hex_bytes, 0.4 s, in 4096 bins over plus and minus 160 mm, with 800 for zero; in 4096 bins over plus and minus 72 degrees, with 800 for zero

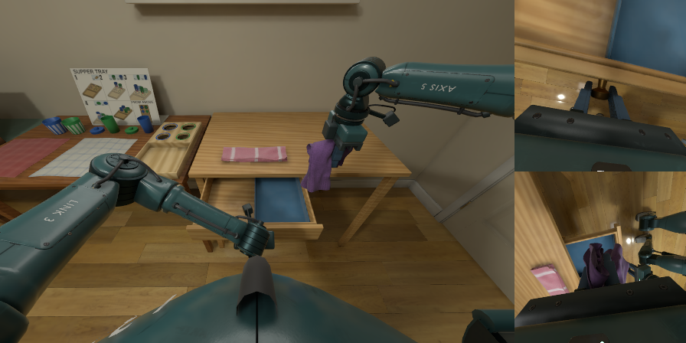R 206 302 367, 0 100 0, 1 0 -100, 14. L -8 566 263, 1 91 41, 100 -1 0, 30. Base. Head 0 43. Camera 594, 0 68 73, 100 0 0

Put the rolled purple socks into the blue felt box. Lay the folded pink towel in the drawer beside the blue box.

800800800800800800EAD51E80A6C0800800800D26800800800800800
